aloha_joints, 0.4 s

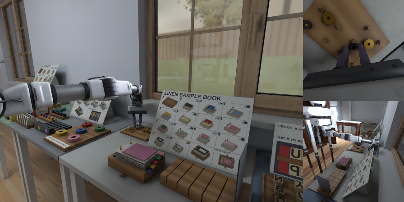R joints 9 91 -106 41 -80 94 -33, 883 91 32, -19 -16 -97, -88 46 10, 26. Torso joints 605. Base. Camera 222 -593 392, 74 64 -21, 65 -76 -1
[0.160, 1.589, -1.853, 0.717, -1.388, 1.648, -0.568, 0.23, 0.605, 0.000, 0.000, 0.000]

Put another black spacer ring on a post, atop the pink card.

[0.159, 1.585, -1.854, 0.715, -1.390, 1.645, -0.569, 0.13, 0.605, 0.000, 0.000, 0.000]
